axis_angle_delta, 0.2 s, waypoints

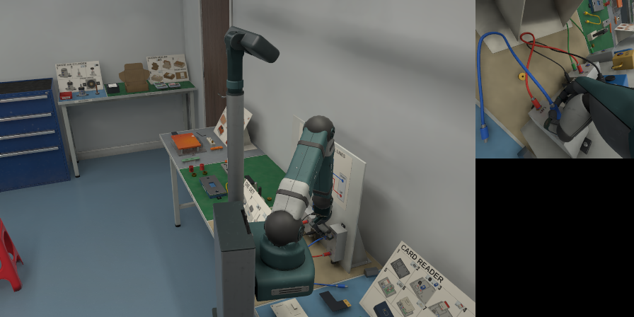R 353 350 1001, 45 -28 -85, -20 89 -41, 2, tips 19 35 106, 19 58 108, 7 45 62. Base. Camera -226 -975 2063, 13 89 -44, 99 -15 0

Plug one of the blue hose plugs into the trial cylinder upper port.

position: 0.9 0.4 0.1; rotation: 0.84 -0.27 -0.47 0.8; gripper: 0.0; thumb: 0.2 2.1 -1.4; index: 0.5 -2.0 -1.4; middle: 0.0 -0.1 0.0
base: 0.0 0.0 0.0
